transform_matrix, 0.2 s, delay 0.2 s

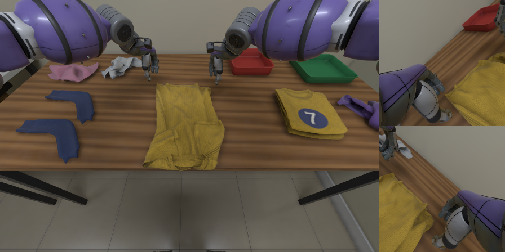R 691 -100 108, 0 0 -100, 98 17 0, 41, tips 15 19 124, 21 75 125, 4 75 125, -13 76 122. L 712 148 109, -1 0 -100, -97 24 0, 41, tips 15 -19 124, 21 -75 125, 4 -75 126, -13 -75 122. Base. Head 0 52. Camera 185 0 438, 62 0 -78, 0 -100 0
right matrix: -0.174 0.985 -0.002 0.691 0.985 0.174 0.002 -0.100 0.002 -0.002 -1.000 0.108; gripper: 0.041; thumb: 0.015 0.019 0.124; index: 0.021 0.075 0.125; middle: 0.004 0.075 0.125; ring: -0.013 0.076 0.122
left matrix: -0.236 -0.972 -0.005 0.712 -0.972 0.236 -0.004 0.148 0.005 0.004 -1.000 0.109; gripper: 0.041; thumb: 0.015 -0.019 0.124; index: 0.021 -0.075 0.125; middle: 0.004 -0.075 0.126; ring: -0.013 -0.075 0.122
base: 0.000 0.000 0.000
head: 0.000 0.902

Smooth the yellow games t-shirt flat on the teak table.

right matrix: -0.069 0.998 0.002 0.712 0.998 0.069 0.003 -0.086 0.003 0.002 -1.000 0.081; thumb: 0.015 0.020 0.124
left matrix: -0.132 -0.991 0.007 0.733 -0.991 0.132 -0.001 0.139 0.000 -0.007 -1.000 0.082; thumb: 0.015 -0.020 0.124; middle: 0.004 -0.075 0.125
head: -0.002 0.902
